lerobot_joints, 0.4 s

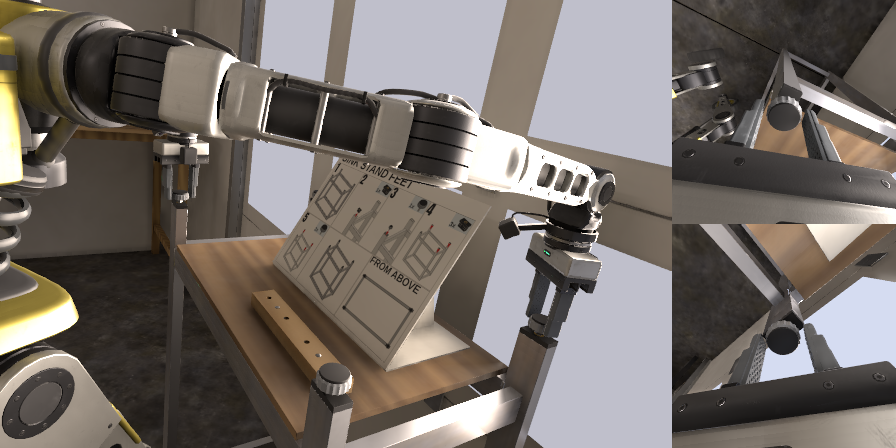R joints 81 72 -91 42 -84 81 29, 392 -663 116, 0 0 -100, 87 50 -1, 47. L joints 85 35 -95 97 -96 82 132, 454 135 113, 0 0 -100, 94 -34 0, 47. Torso joints 395. Base. Camera -331 -621 421, 87 39 -30, 45 -88 14
{"right_j1.pos": 80.6, "right_j2.pos": 72.1, "right_j3.pos": -91.4, "right_j4.pos": 41.7, "right_j5.pos": -84.4, "right_j6.pos": 81.1, "right_j7.pos": 29.1, "right_grip.pos": 42, "left_j1.pos": 84.5, "left_j2.pos": 35.4, "left_j3.pos": -94.7, "left_j4.pos": 97.1, "left_j5.pos": -95.5, "left_j6.pos": 82.5, "left_j7.pos": 132.0, "left_grip.pos": 42, "t1.pos": 395.2, "forward.pos": 0.0, "left.pos": 0.0, "turn_left.pos": 0.0}

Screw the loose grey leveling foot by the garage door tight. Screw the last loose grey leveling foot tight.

{"right_j1.pos": 79.7, "right_j2.pos": 72.2, "right_j3.pos": -90.4, "right_j4.pos": 41.6, "right_j5.pos": -84.6, "right_j6.pos": 80.9, "right_j7.pos": 0.6, "right_grip.pos": 42, "left_j1.pos": 84.2, "left_j2.pos": 35.3, "left_j3.pos": -94.5, "left_j4.pos": 97.0, "left_j5.pos": -95.9, "left_j6.pos": 82.7, "left_j7.pos": 160.5, "left_grip.pos": 42, "t1.pos": 397.0, "forward.pos": 0.0, "left.pos": 0.0, "turn_left.pos": 0.0}
